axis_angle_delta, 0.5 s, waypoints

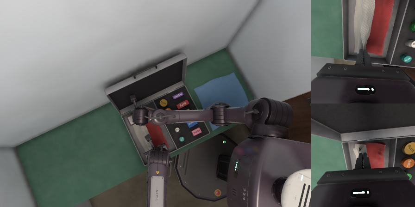R 546 -193 894, 16 -10 -98, -80 -59 -7, 2. L 434 -40 894, 16 -10 -98, -80 -59 -7, 2. Base. Camera 430 -57 2110, 3 -18 -98, -98 -18 0

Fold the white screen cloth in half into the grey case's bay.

right position: -1.7 -1.4 -2.0; rotation: 0.63 -0.78 -0.01 1.5; gripper: 0.0
left position: -1.8 -1.2 -2.0; rotation: 0.54 -0.84 -0.03 1.5; gripper: 0.0
